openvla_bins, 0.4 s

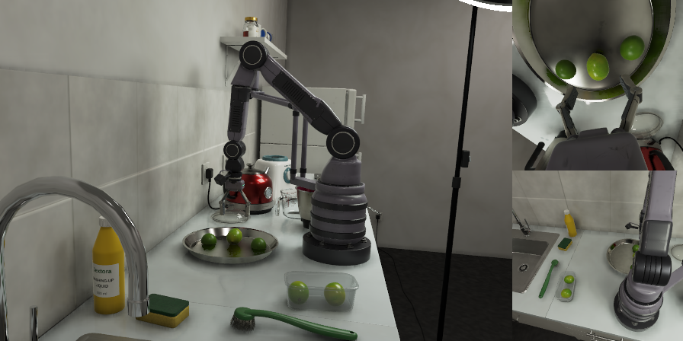R -67 132 1383, -1 99 15, -97 -4 24, 69. Camera 457, 3 -99 -16

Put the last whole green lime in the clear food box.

127 156 132 129 126 130 191
